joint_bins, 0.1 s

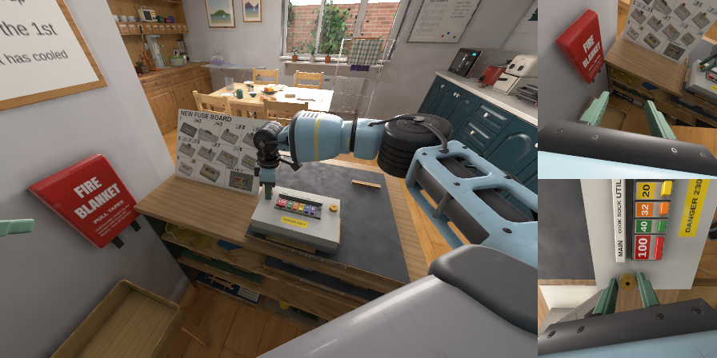R joints 114 28 -105 76 -83 79 162, 579 -178 98, 0 0 -100, -91 42 0, 34. L joints 116 81 -74 130 -93 69 27, 453 307 300, 61 -28 -74, -42 -91 0, 62. Torso joints 464. Base. Head -20 40. Camera 157 -29 531, 72 -26 -64, -33 -94 0

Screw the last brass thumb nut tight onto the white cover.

127 128 130 128 127 129 87 83 128 128 128 128 128 128 128 144 128 128 128 128 128 128
